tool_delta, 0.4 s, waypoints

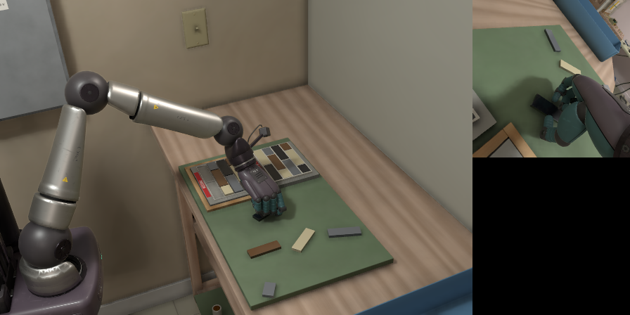R 15 949 1151, -1 100 0, 68 1 -73, 16, tips 17 25 107, 17 68 108, 6 44 74, -10 41 66, -21 39 59. Base. Camera 969, -4 56 83, 100 7 0

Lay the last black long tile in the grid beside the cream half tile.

R500500500499500500493t500505500i500494500m500500500r500500499l500500500 B499500500
